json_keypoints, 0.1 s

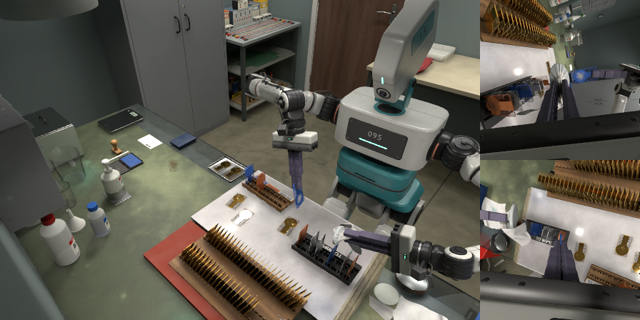R 472 -89 266, 18 28 -94, 12 -96 -26, 1. L 492 110 199, 12 -95 -27, -5 -28 96, 10. Base. Camera 1140 313 942, -57 -55 -60, -68 73 -3
{"right": {"points": [450.4, -121.8, 379.6, 470.8, -78.8, 268.9, 473.4, -98.6, 263.6]}, "left": {"points": [477.4, 224.7, 231.7, 491.3, 106.0, 213.0, 492.6, 114.3, 184.7]}, "base": [0.0, 0.0, 0.000]}

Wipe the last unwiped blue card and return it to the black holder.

{"right": {"points": [450.6, -124.4, 382.0, 470.8, -82.1, 271.1, 473.3, -101.3, 266.0]}, "left": {"points": [478.6, 223.1, 229.9, 492.3, 105.4, 208.6, 493.4, 110.7, 189.3]}, "base": [-0.1, 0.0, 0.000]}
